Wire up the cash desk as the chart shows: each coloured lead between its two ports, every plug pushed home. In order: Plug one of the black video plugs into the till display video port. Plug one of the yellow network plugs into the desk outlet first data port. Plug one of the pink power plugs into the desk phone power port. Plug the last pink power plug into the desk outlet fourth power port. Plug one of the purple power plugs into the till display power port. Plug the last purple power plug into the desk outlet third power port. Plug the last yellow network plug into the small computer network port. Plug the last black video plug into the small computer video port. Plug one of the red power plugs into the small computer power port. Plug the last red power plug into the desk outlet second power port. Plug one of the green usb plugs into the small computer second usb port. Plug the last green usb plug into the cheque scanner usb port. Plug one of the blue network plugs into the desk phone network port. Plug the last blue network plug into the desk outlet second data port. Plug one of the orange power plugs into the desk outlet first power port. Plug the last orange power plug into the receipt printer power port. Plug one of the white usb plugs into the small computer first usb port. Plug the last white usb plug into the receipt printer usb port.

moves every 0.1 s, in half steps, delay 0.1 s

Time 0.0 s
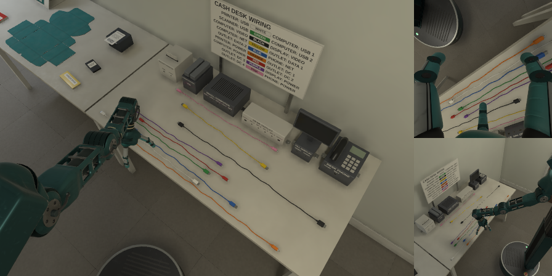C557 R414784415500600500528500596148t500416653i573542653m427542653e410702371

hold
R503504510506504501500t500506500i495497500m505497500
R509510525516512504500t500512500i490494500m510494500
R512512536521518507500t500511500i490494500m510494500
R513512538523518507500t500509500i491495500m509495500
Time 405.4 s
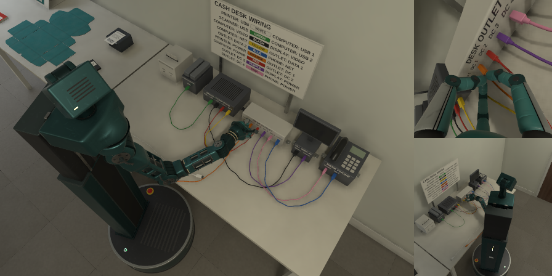C557 R545802454548563561461578450005t500497645i513508650m487507651e450788386

R500486484t500490505m498501502
Rm498501501
Rt500496501i501500500
hold
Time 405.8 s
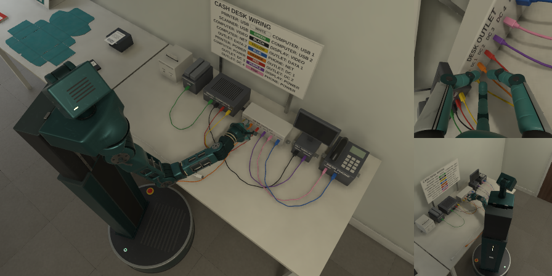C557 R544799450548563561461578450016t500485651i515509652m485509652e449789384

R496498498t500497500i503501500m498501500
R478492479t500497500m498501500
R457488456500496500500
R435490441500488500500
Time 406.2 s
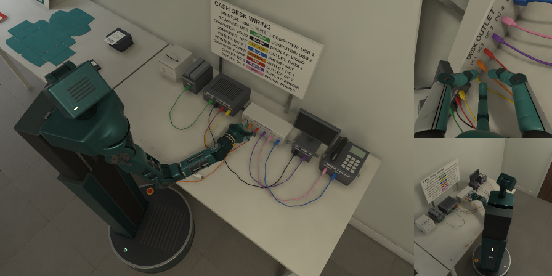C557 R542799449548563561461578450022t500480652i517510652m483510652e447789383

R422494436498482502500
R416498435498480502500
R414500435498478502500
R413500436498476502500
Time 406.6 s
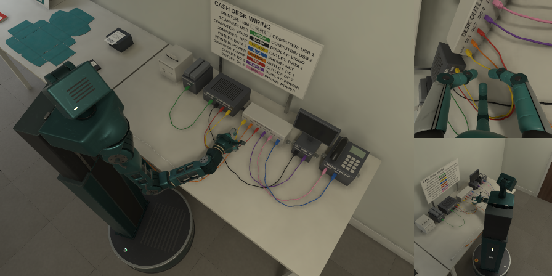C557 R525797434540564566467577445024t500479652i518510652m483510652e435792377

R413500436498476502500
R413500436498476502500
R413502436498476502500
R413502436498476502500
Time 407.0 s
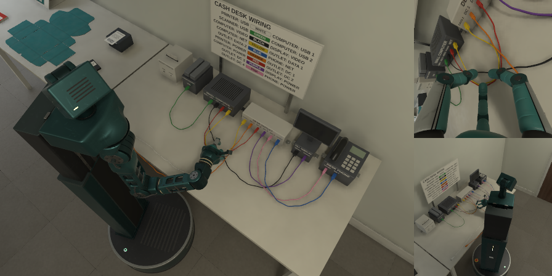C557 R506797421528565571476576439024t500479652i518510652m482510652e424793375

R413500438498478502500
R413498438498478502500
R417494439498476502500
R437482454498478502500
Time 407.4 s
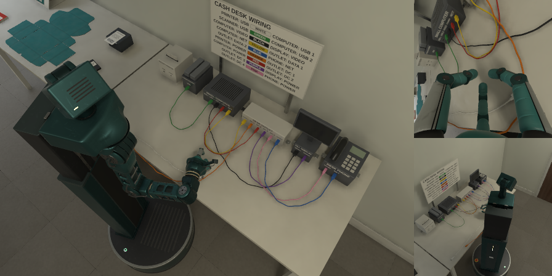C557 R487797408517566573486575436024t500479652i518510652m482510652e417793376

R459472471498484502500
R482478486498490502500
hold
hold
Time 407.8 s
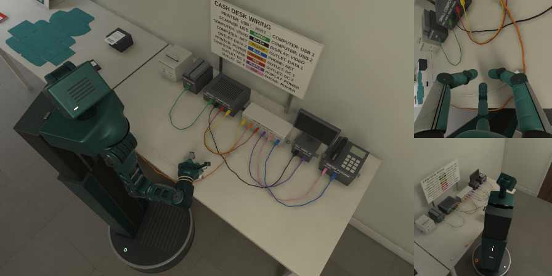C557 R480792402510567574492574434024t500479652i518510652m482510652e419793377

hold
B499500505
B497500518
B495500536
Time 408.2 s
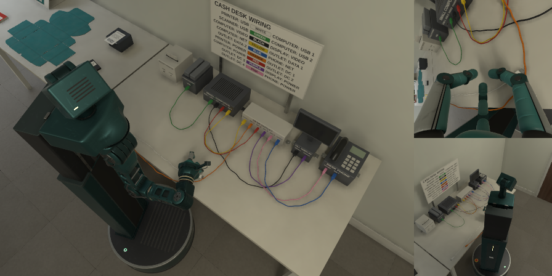C557 R479792403509567574492574434024t500479652i518510652m482510652e419793376

R498500502 B492500552
B491499561
B491499562
B492500555
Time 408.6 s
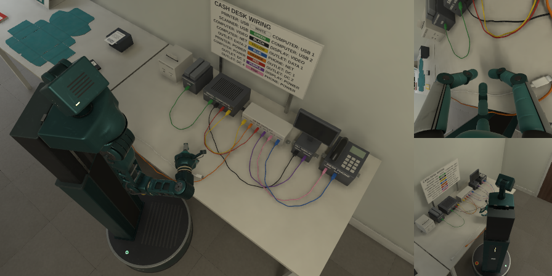C557 R472792415497567574503574433024t500479652i518510652m482510652e417793379

B494500541
B497500522
B497500510
B492500514
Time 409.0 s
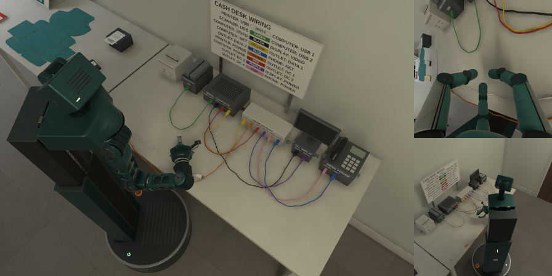C557 R466792422490567574510574434024t500479652i518510652m482510652e414793382

B483500528
B475499543
B468498556
R496498501 B463498565
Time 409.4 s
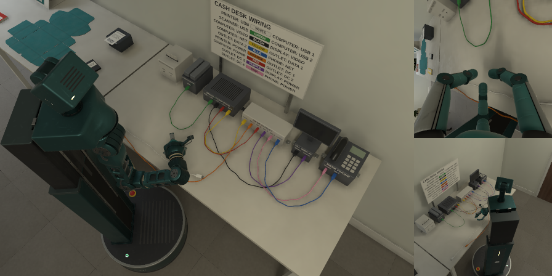C557 R457793427484567573514574435024t500479652i518510652m482510652e408793383

B459497570
B458497575
B457497576
B459497571
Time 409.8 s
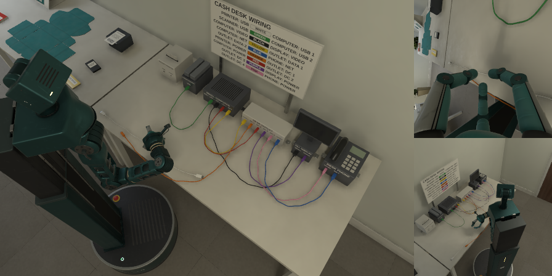C557 R425792438468567567529574440024t500479652i518510652m482510652e391793384

R500500500 B462498566
B468498556
B474499546
B482499532
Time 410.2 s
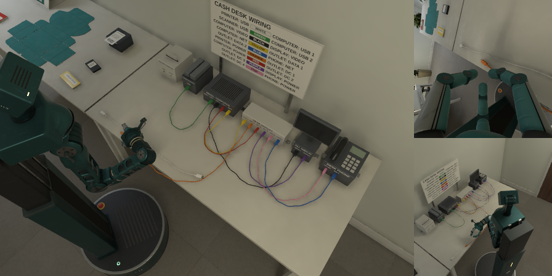C557 R401792441457567561539574446024t500479652i518510652m482510652e375793381

R504500501 B490499517
hold
hold
R504502501
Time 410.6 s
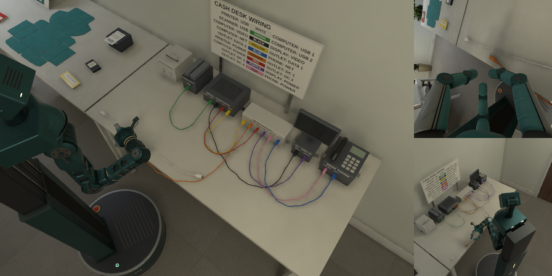C557 R393792441454567558542574448024t500479652i518510652m482510652e369793380

hold
hold
hold
hold
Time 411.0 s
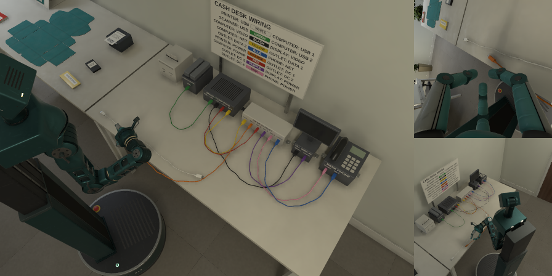C557 R393792441454567558542574448024t500479652i518510652m482510652e370793380

hold
R504524501 B500500500
R506544499
R504536499
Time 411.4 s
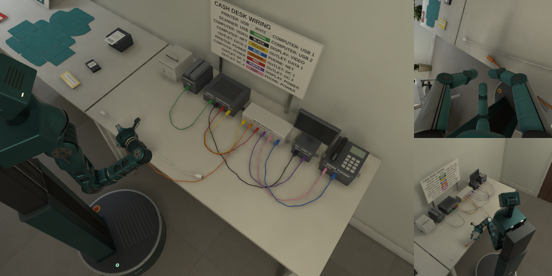C557 R394794441453567558542574448024t500479652i518510652m482510652e369793380

hold
hold
hold
hold
R489512523
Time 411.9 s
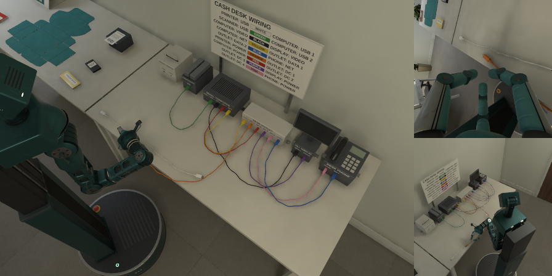C557 R394799441453567558542574448024t500479652i518510652m482510652e368793379

R478526548500498500500
R470540565
R469548569500498500500
R475554551
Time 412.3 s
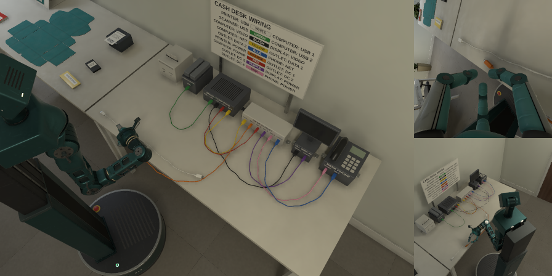C557 R390804449453567557543574448024t500479652i518510652m482510652e368793378

R485552526
R495538509
R498520502
R500510500
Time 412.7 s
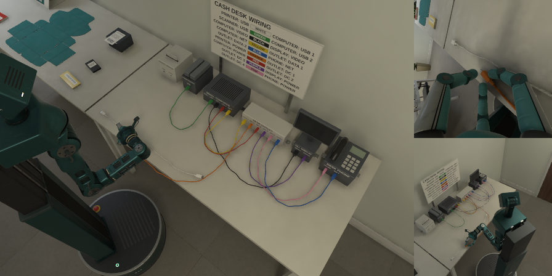C557 R386814457452567557543574449024t500479652i518510652m482510652e367793377

R500506500t500502500i498499500m502499500
R500506500t500507500i493496500m504498500
R500506500t500510500i492495500
R500506500t500504500i496498500m503498500
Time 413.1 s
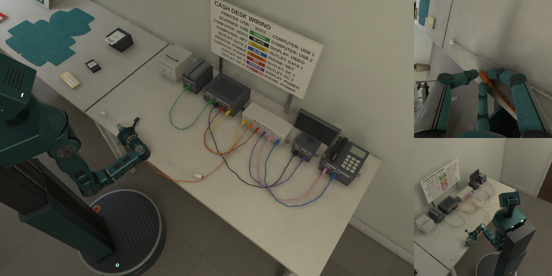C557 R386815457453567557543575449021t500481652i516509652m484509652e367793377

R500506502t500502500i499500499m499500500
R500508502t500504498i492496496m507496497
Rt500511494i484491491m515491492
Rt500517490i476486484m523487486
